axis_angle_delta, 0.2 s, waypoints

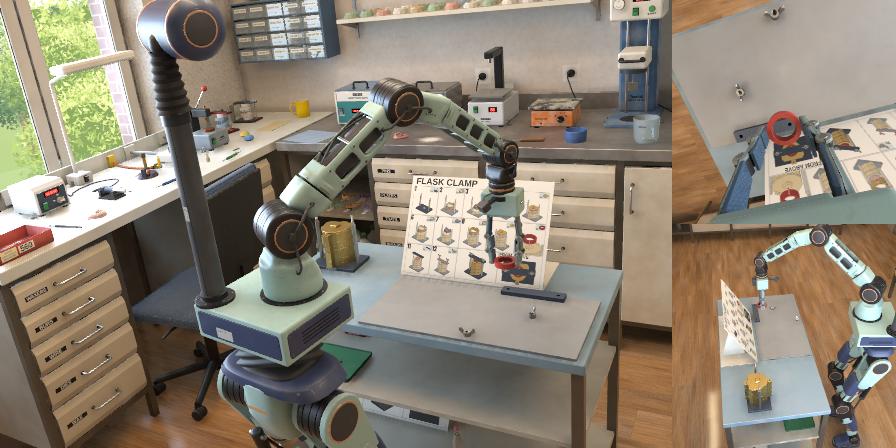R 573 -230 133, 0 0 -100, -15 99 0, 54. Base. Camera -885 -972 893, 69 62 -36, 62 -77 -13

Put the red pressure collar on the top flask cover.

position: 0.1 6.3 1.9; rotation: -0.01 0.08 1.00 6.0; gripper: 4.6
base: 0.0 0.0 0.0
